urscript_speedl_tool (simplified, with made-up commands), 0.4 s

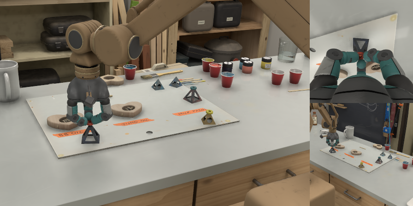R -153 449 910, 0 100 0, -95 0 32, 13, tips 0 -18 108, 14 8 111, -14 8 111. Camera 512, 1 40 92, 100 -4 0

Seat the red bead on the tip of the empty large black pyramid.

speedl(in_tool([0.000, 0.000, 0.015, 0.00, 0.00, 0.00]), a=5)
rq_move(255)
set_thumb([0.000, 0.000, 0.000])
set_index([0.000, 0.000, 0.000])
set_middle([0.000, 0.000, 0.000])
